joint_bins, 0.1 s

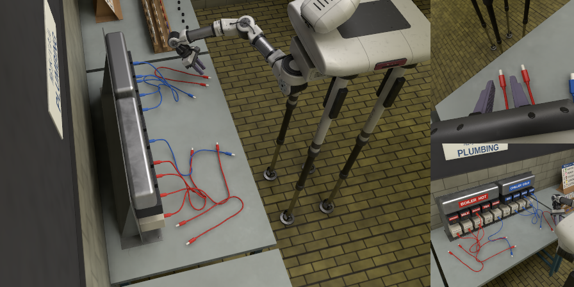R joints 77 99 -113 70 -62 110 -163, 562 -378 58, -56 29 -77, 47 88 -1, 30. Torso joints 663. Base. Camera 936 1148 1640, -17 -55 -82, -97 25 3

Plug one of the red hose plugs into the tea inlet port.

130 126 127 131 126 125 128 69 128 128 128 128
